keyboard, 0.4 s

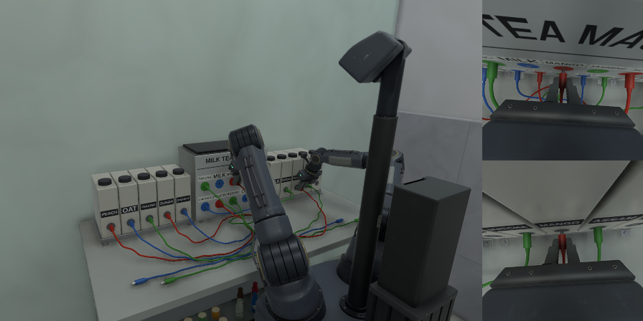R 319 560 1484, -25 87 42, 86 0 52, 14. L -5 465 1286, -26 87 42, 86 1 51, 14. Base. Camera 632, 1 27 96, 100 -3 0

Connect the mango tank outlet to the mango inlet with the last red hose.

R> a10 r3 w17 i2 j1 x14 L> a11 r3 w17 i2 j1 x14 B -1 0 0.0
